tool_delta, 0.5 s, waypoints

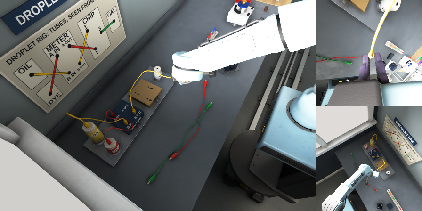R 57 553 449, -1 88 48, -23 -47 85, 12. Camera 1545, -5 85 52, 100 6 0

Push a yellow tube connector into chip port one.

R632541513520565512488
